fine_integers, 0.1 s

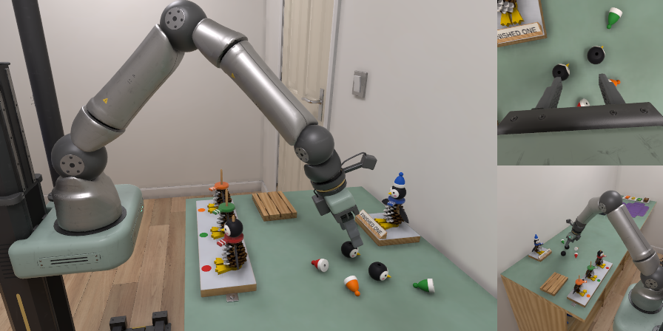R 627 -203 95, 43 -3 -90, -8 -100 0, 60. Base. Camera 303 -783 485, 16 92 -35, 99 -17 0
62748,-20266,9547,30464,-1243,6913,5968,0,0,0

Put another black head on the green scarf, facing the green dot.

66614,-23282,8243,30270,-1883,6991,5968,0,8,0
